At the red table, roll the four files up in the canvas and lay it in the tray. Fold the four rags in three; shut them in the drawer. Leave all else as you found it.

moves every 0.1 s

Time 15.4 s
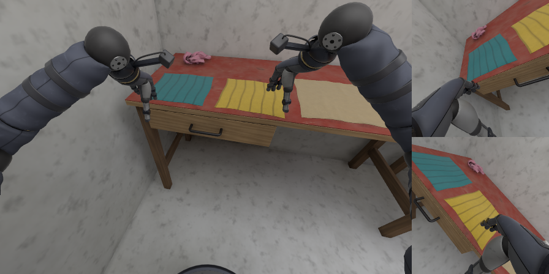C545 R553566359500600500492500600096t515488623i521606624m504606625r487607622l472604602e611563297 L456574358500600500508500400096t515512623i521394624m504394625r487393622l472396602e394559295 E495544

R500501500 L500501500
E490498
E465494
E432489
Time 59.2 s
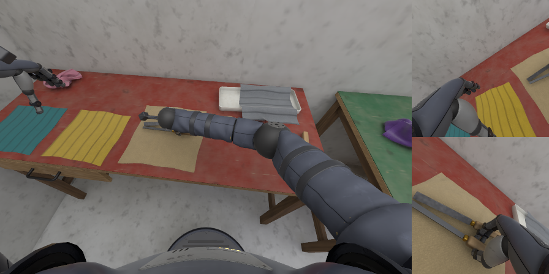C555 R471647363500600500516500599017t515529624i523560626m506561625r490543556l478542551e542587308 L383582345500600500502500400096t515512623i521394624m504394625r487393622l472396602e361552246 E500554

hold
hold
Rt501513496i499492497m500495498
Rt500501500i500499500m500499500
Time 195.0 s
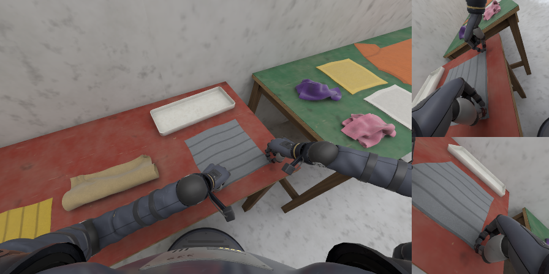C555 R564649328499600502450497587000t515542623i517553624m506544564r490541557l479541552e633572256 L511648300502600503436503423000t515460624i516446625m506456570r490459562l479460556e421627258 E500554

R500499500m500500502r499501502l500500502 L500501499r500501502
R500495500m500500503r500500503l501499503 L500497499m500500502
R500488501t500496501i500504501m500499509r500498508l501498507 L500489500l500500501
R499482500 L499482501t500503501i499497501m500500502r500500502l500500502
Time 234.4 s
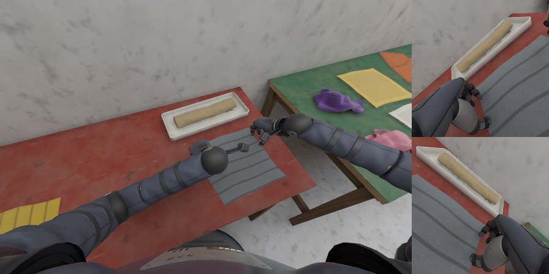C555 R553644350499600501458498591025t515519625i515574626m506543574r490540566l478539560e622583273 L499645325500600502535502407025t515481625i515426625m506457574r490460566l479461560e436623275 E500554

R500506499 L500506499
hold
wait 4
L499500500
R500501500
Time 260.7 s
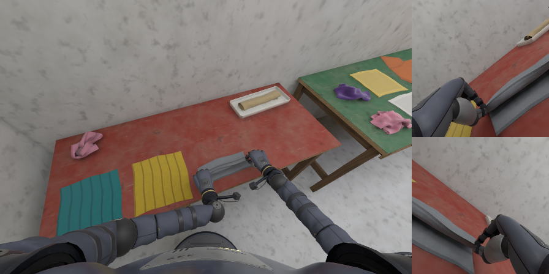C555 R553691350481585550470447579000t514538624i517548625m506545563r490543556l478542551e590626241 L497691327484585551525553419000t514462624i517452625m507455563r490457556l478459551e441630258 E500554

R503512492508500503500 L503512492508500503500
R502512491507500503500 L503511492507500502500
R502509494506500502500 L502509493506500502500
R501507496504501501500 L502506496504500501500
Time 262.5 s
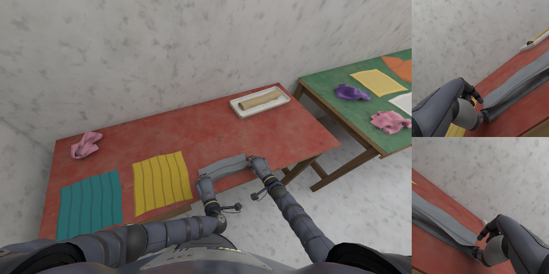C555 R554695346478577560473436572009t516530625i515564625m506544574r490540565l478539557e581629237 L498694323481577561523564427008t515469624i515436625m507457574r490459564l479461559e448631255 E500554

Rl500500502
Rt500501500 Lt500499500r500501501
R500500499l501500501
R501497497 L501498498
R502494495 L502494495
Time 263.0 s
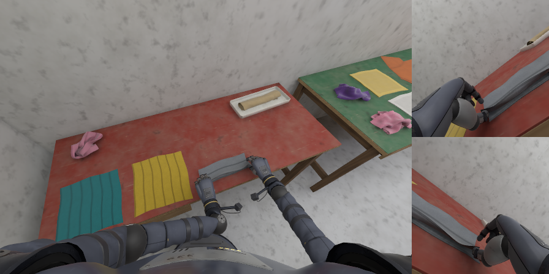C555 R555694346478577560473436572007t515531624i515563625m506544574r490540566l479539559e582629235 L498694323481577561523564427007t515469624i516437625m507457574r490460566l479461560e447631255 E500554

R501491493498500500500 L502491493499500500500
R500489493497500499500 L502489493497501500500e489501501
R499487498494500498500 L500488496495501499500e485500503
R496488503491500497500 L499488500492501498500
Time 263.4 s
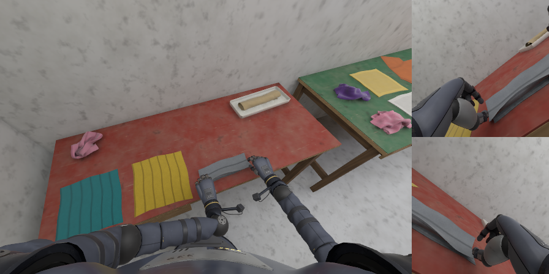C555 R555689344479580556472440575007t515532624i515563625m506544574r490540566l479539559e587627232 L499689320482580558523561424007t515469624i516437625m507457574r490460566l479461560e443631255 E500554

R493487507489500496500 L497488504489501497500
R491487508488500496500 L497488506487502496500
R490487509487500495500 L497488507487502496500
R490487509486499495500 L497487507486502497500
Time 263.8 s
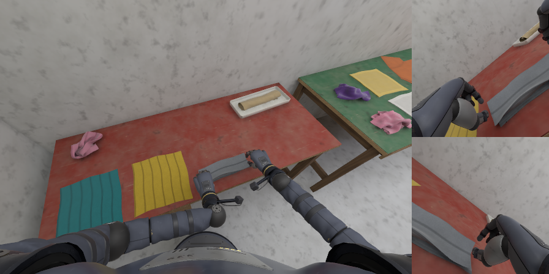C555 R551683346485590541469456584007t515532624i515563625m506544574r490540566l479539559e600620241 L498683322488590543524544414007t515469624i516437625m507457574r490460566l479461560e435630257 E500554

R491488508485500495500e529471546 L497487506486502497500
R492488508485500494500e521472545 L497488506486502496500
R493489508486500494500 L497489506487502496500
R492489508487500495500 L497489506488502496500e492495511
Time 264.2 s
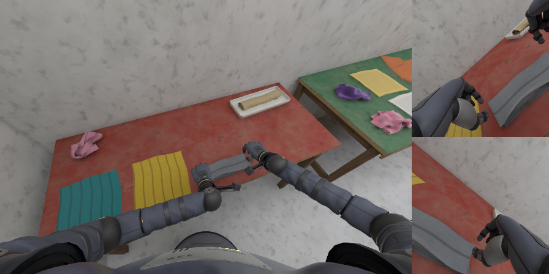C555 R548678349493598521466478592007t515532624i515562625m506544574r490540566l479539559e609609259 L497678323494597523523524406007t515469624i516437625m507457574r490460566l479461560e430629260 E500554

R492490507489500496500 L497491505490501497500e494495511
R494492505491499497500 L498492504492501498500
R495495503493499498500 L499495502494501499500
R497497502495500499500 L499497501496501499500
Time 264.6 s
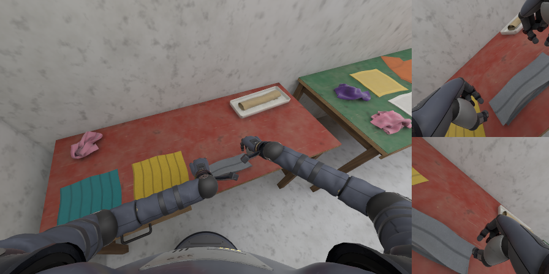C555 R546674351498600507465493593007t515532624i515562625m506544574r490540566l479539559e608604269 L496674325498599510522511403007t515469624i516437625m507457574r490460566l479461560e428627263 E500554

hold
L500500500499500500500
L500501500
hold
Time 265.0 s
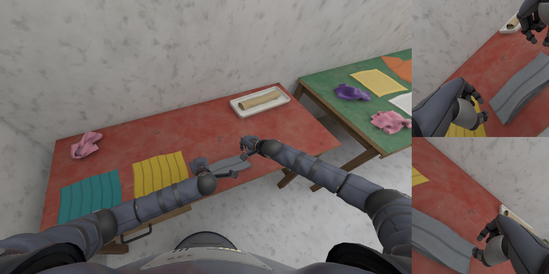C555 R545674351498600505465495594007t515532624i515562625m506544574r490540566l479539559e608604270 L496674325498600508521508403007t515469624i516437625m507457574r490460566l479461560e428627264 E500554

hold
hold
B500500504
B500500515
B500500531
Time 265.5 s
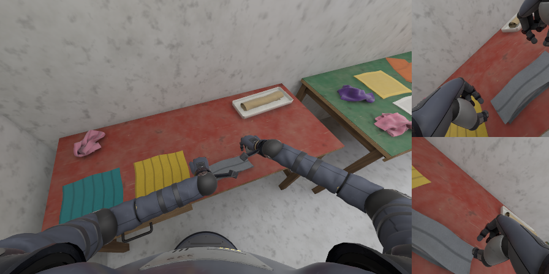C555 R545674351498600505465495594007t515532624i515562625m506544574r490540566l479539559e608604269 L496674325498600508521509403007t515469624i516437625m507457574r490460566l479461560e428627265 E500554

R498500501 B500500546
L498501500 B500500558
B500500566
R499501500 L498501500 B500500569
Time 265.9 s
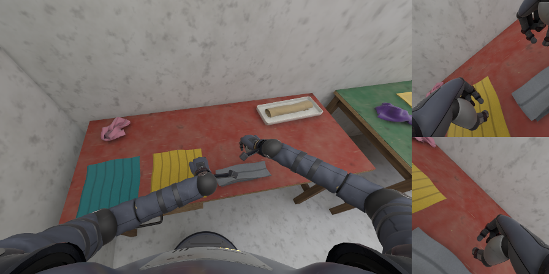C555 R545674351498600505465495594007t515532624i515563625m506544574r490540566l479539559e609604267 L496674325498600508521508403007t515469624i516437625m507457574r490460566l479461560e429627266 E500554

R499501500 B500500567
B500500562
B500500553
B500500541
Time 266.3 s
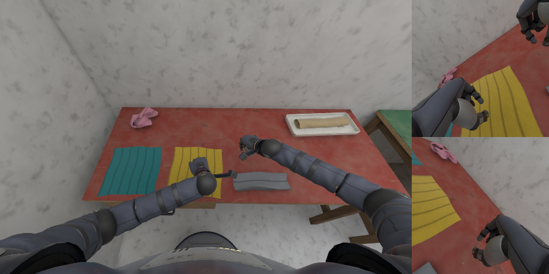C555 R545674351498600505465495594007t515532624i515563625m506544574r490540566l479539559e609604269 L496674325498600508521508403007t515469624i516437625m507457574r490460566l479461560e428627265 E500554

R501501499 L501501500 B500500526
R502501499 B500500511
R503501499 L502501499
hold
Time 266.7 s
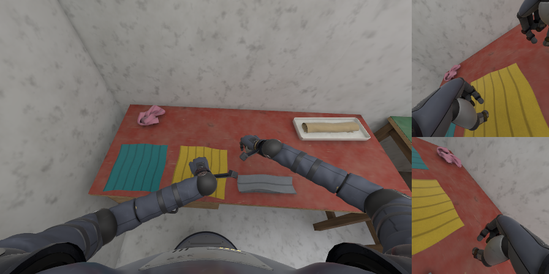C555 R545674351498600505465495594007t515532624i515563625m506544574r490540566l479539559e608604270 L496674325498600508521508403007t515469624i516437625m507457574r490460566l479461560e428627264 E500554

L501501500
hold
hold
hold
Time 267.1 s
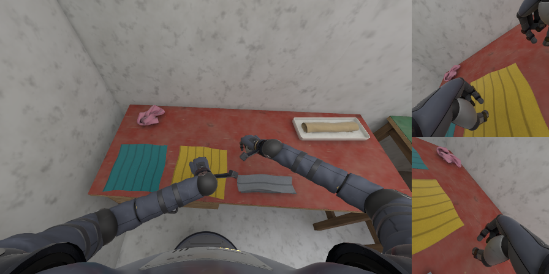C555 R545674351498600505465495594007t515532624i515562625m506544574r490540566l479539559e608604270 L496674325498600508521508403007t515469624i516437625m507457574r490460566l479461560e428627264 E500554

hold
R499502500500501500500t500496500i500504500 L498502502500501500500t499506500i499495500
R496503499500502500500t500488500i500512500 L494503505500502500500t499512500i499489500
R493505499500504500500 L489505509499503500500t500511500
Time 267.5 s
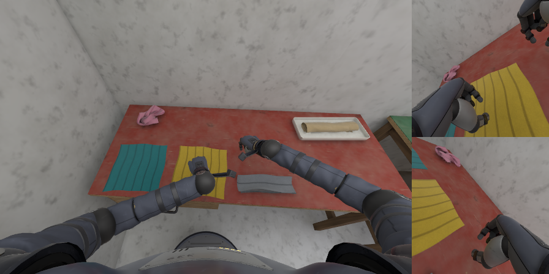C555 R544675351498600505467495594017t515525624i515570626m506544574r490540566l479539559e607605270 L494675327498600508519508402018t515476624i515430625m507457574r490460566l479461560e426626264 E500554

R490506499500506500500 L485506513499504500500i500493500
R487507498499508500500 L481507517499505500500
R486509498499509499500 L478509520499506500500
R485510498499509499500 L476510522499507499500
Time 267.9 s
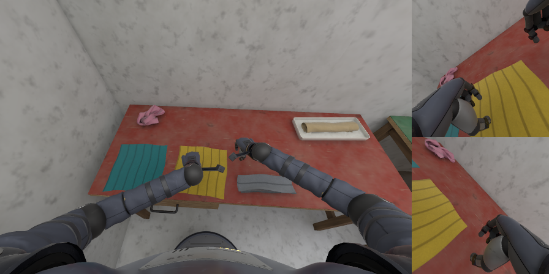C555 R538678350499600504479496598024t515520624i515574625m506544574r490540566l479539559e601610269 L486678334498600506511507401024t515480624i515426625m507457574r490460566l479461560e420624267 E500554

R483511498500510500500 L474510523498507499500
R483511498500511500500 L473510524498507500500e480487511
R483510497499511500500 L473510524499507500500e481486512
R483511497499510499500 L474511523499507500500
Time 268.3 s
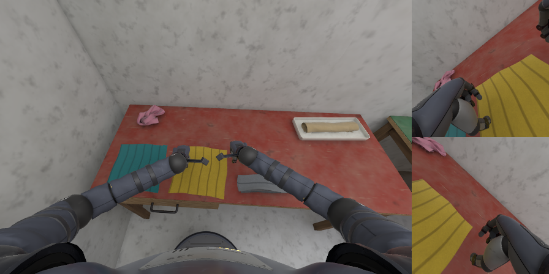C555 R531682349499600503495497600025t515520624i515574625m506544574r490540566l479539559e592617268 L474682345499600504500504400024t515480624i515426625m507457574r490460566l479461560e411618271 E500554

R483511498500510499500 L475511522499507500500
R485510498500509500500 L477510520499506500500
R488511498499508500500 L481510517499505499500
R492512499499506500500 L487511512499504500500
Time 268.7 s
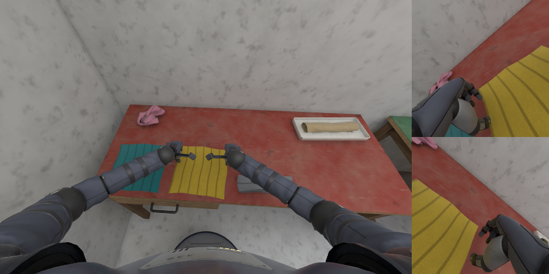C555 R525686348500600502508498600025t515520624i515574625m506544574r490540566l479539559e582622268 L465686353500600502492502400024t515480624i515426625m507457574r490460566l479461560e407614274 E500554

R494513499500503500500 L491513508500503500500
R497514499500502500500 L495514505500502500500
R498516499 L498516502
R499516500 L500516501
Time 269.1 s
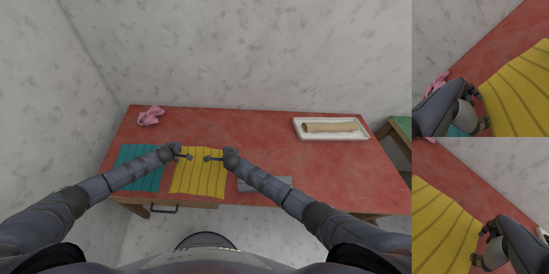C555 R524693348500600501511499599025t515520624i515574625m506544574r490540566l479539559e577624268 L463693355500600502489502401024t515480624i515426625m507457574r490460566l479461560e408614276 E500554

R500516500e495500502 L499516500
R500513500e496500502 L500513500
R500510500e497501501 L500510500
R500506500 L500506500
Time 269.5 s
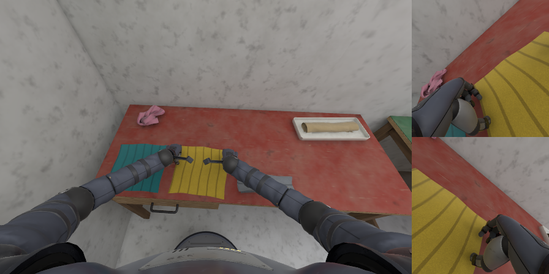C555 R524698348500600501511499599025t515520624i515574625m506544574r490540566l479539559e575624268 L463697355500600502489502401024t515480624i515426625m507457574r490460566l479461560e411616275 E500554

hold
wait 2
L500502500
R501502500 L500503500
R501503499 L500504500
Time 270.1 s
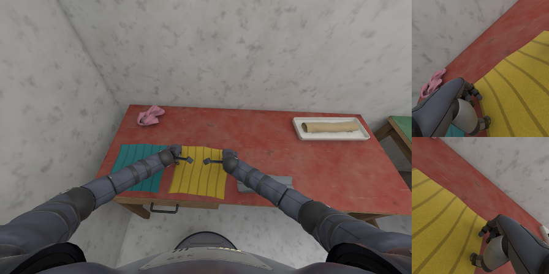C555 R524698348500600502511499599025t515520624i515574625m506544574r490540566l479539559e575624268 L463698355500600502489502401024t515480624i515426625m507457574r490460566l479461560e412616275 E500554

L500505500
R500502500
R500503501t500499500 L499506499t500500501
hold
hold
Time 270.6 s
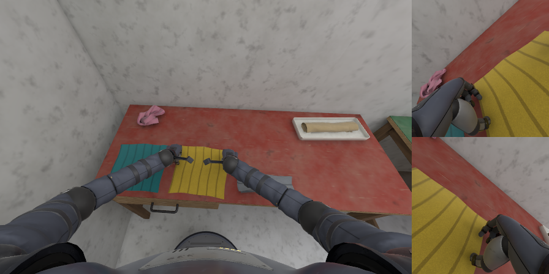C555 R524698349500600502511499599025t515520624i515574625m506544574r490540566l479539559e575624269 L463698356500600502489502401024t514481624i515426625m507457574r490460566l479461560e412616276 E500554

hold
Rt500505500i500495500 L499506500t501495500i500504500
R500503500 L499505500
Ri500495500 Lt501495500i500504500
R500503501t500504500i500495500 Lt501495500i500504500
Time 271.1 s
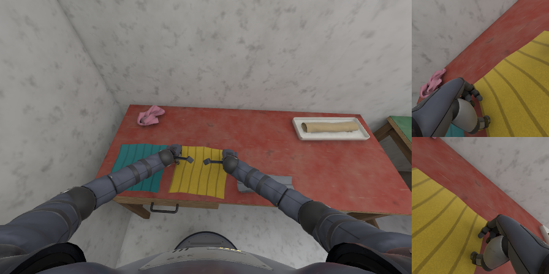C555 R524698349500600501511499599019t515523624i515570626m506544574r490540566l479539559e575624269 L463698356500600502489502401021t514479625i515429625m507457574r490460566l479461560e412616276 E500554

Rt500504500i500495500 L499505500t501494500i500504500
R500504501t500504500i500495500 Li500504500
Rt500505500i500494500 Lt501494500i500504500
Ri500494500 Lt500494499i500504500
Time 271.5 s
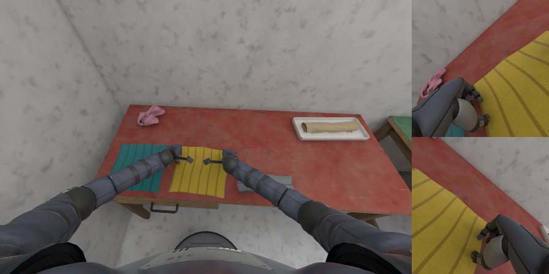C555 R524698349500600501511499599014t515525624i515564626m506544574r490540566l479539559e575624269 L463698356500600502489502401015t515476625i515433625m507457574r490460566l479461560e412616276 E500554

Rt500505500i500494500 Lt500493499i500505500
Rt500505500i500494500 Li500505500
R501503501t501506500i501494500 Li500505500
Rt501506500i501493500 Lt501496500i501506500
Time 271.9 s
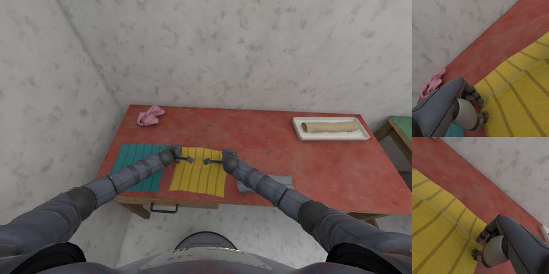C555 R524698349500600501511499599006t515529625i516557626m506544574r490540566l479539559e575624269 L463698356500600502489502401008t515470624i515438626m507457574r490460566l479461560e412616276 E500554

Rt500506500i501493500 Li501506500
R500504500t500506500i501493499 Lt500496500i501506500
Rt500506499i501494498 Lt500496500i501507499
Rt500507499 L499506499t500496500i501507499
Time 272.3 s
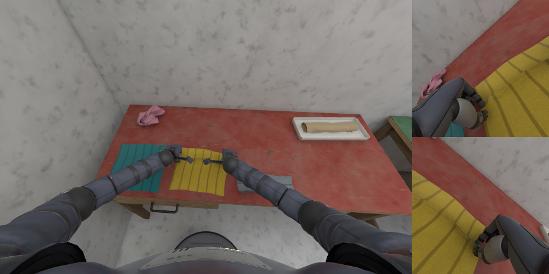C555 R524698349500600502511499599000t515534625i517550625m506544574r490540566l479539559e575624269 L463698356500600503489503401001t515466624i516444626m507457574r490460566l479461560e412616276 E500554

Rt500507499 Lt500496500i501506499
Rt500502499 Lt500495500i500505499
Rt501503499i500499500 Lt500495500
Rt502517494i502486494m500500499r500500499l500500499 Lt501494500i501505499
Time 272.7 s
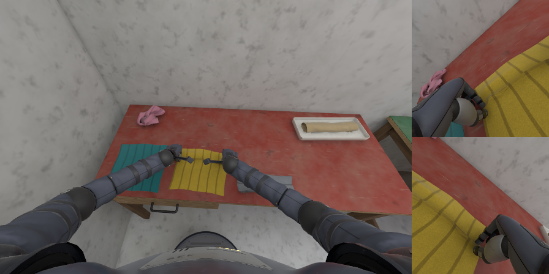C555 R524698349500600502511498599000t515535625i517551625m506544574r490540566l479539559e575624269 L463698356500600502489502401000t514464625i516447626m507457574r490460566l479461560e412616276 E500554

Rt504530487i505474486m500500497r500500497l500500497 Lt501499499
Rt506539480i508465478 Li501506498
R501504501m500500497r500500497 Lt502482494i503515494m500500499r500500499l500500499
Rm500500497r500500497l501500498 L499505499t503468487i505528486m500500497r500500497l500500497
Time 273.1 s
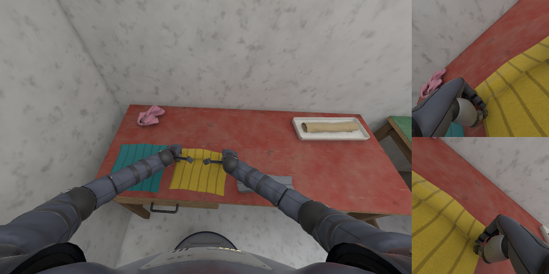C555 R524698349500600502511498599000t515538624i517551625m506544571r491540563l479540557e575624268 L463698356500600502489502401000t515464625i518449625m507457574r490460566l479461559e412616276 E500554

R501504500m500500497l501501498 Lt505459479i507536477l501500497
Rm500500497r500500497l500501498 Lm500500497r500500497
Rm500500497r499500497l500500498 Lt509467481i506531479m500500497r500500497l501499498
Rm500500497l500500498 Lt510479488i504516489m500500497l500500498
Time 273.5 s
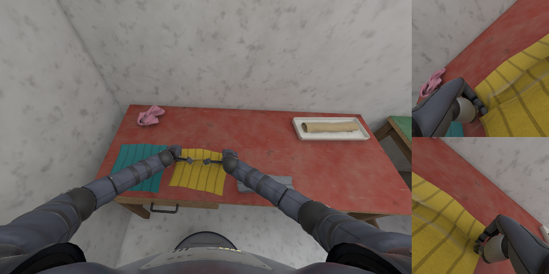C555 R524698349500600502511498599000t515538624i517551625m506544567r490540560l479540554e575624268 L463699355500600502489502401000t509445617i520468617m507456570r490460562l479461556e412616275 E500554

Rm500500497r500501497l500501498 L501503501i503514490m500500497r500500497l500500498
Rm500500497r500501498l500501498 L500504501m500500497r500500497l500500498
Rm500501498 L500504500t510479489i504517488m500500497l500499498
R501505500r500501499l500501499 Li504516488m500500497r500499498l500499498
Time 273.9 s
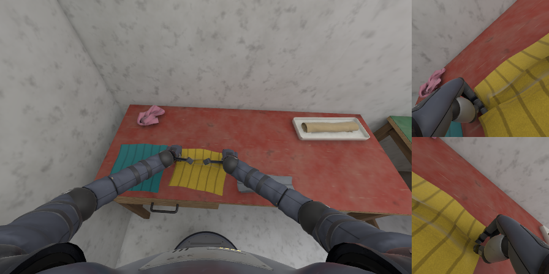C555 R524698349500600502511498599000t515538624i517551625m507544563r490541557l479541552e575624268 L463700355500600502489502401000t509445618i520467618m506454568r490460559l479460553e413617275 E500554

Rm500501499 L500503500m500500497r500499498l500499498
R501504500r500501499 Li504516487m500500497
Rr499501499 Lt510479488m500500497r499499499l500499499
Rr499502499 Li503515488l500499499
Li503515489r499498499
L499504500
R501505500
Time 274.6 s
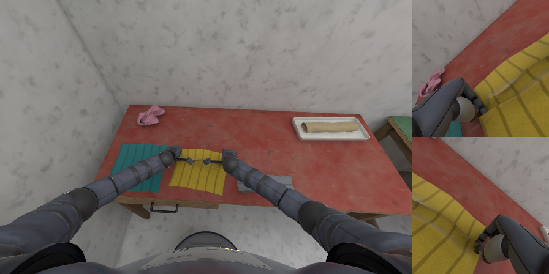C555 R524698349500600502511498599000t515538624i517551625m507545563r490543556l478542551e575624269 L463700355500600502489502401000t508444617i520468617m506453566r490457556l478458551e413617276 E500554

L499504501
hold
R501504500
hold
hold
hold
hold
hold
hold
L500504500
Lt510480489
hold
hold
hold
L499504500
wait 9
Lt510482490
hold
hold
hold
Li503513490
hold
hold
hold
hold
hold
hold
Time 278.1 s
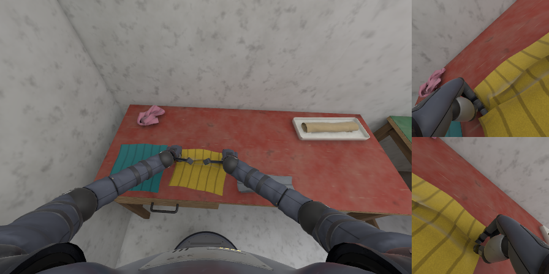C555 R524698349500600502511498599000t515538624i517551625m507545563r490543556l478542551e575624268 L463700355500600502489502401000t509441616i521471615m506452566r490457556l478458551e413617276 E500554

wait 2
Lt509484491i502511491m500501499
L500502500t507498499i500497501m500502501r500501502l500501501
Lt502522507i496471510m500502503r500502506l501502505
L500501501t501537508i494455511m500503505r501503507l501503506
Lt505536508i495458509r500501507l501502506
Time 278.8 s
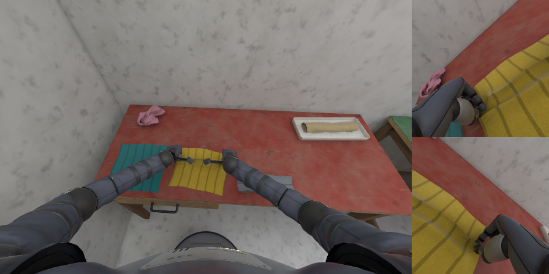C555 R524698349500600502511498599000t515538624i517551625m507545563r490543556l478542551e575624269 L464699356500600503489503401000t508459621i518450622m506455570r490460562l479461556e413617276 E500554

Lt505530505i496461505m500501504
L498506499t507522502i498467500m500500502r500500502l500500503
L499506499t506519501i498473499r500500502
L499505499t505519501i499486499m500501502r500500501
